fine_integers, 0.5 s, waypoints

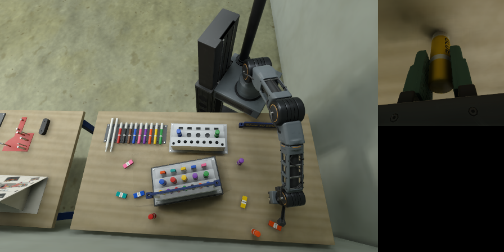R 434 -446 922, 0 0 -100, -86 -50 0, 24. Base. Camera 149 -657 1934, -25 28 -92, 84 54 -6
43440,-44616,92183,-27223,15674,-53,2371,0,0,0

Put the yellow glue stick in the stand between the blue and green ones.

38966,-43310,96912,-27210,15591,-33,0,-4,-1,3
